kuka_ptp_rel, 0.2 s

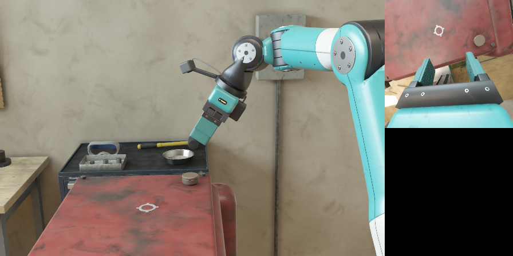R joints 71 16 87 -48 50 163, 517 -493 165, 53 -8 -84, -16 -99 0, 68. Torso joints 913. Camera 524 503 441, 2 -96 -26, -100 -1 -3

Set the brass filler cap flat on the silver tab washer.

PTP_REL {A1 -1.28, A2 5.13, A3 -4.78, A4 8.15, A5 1.19, A6 1.49}
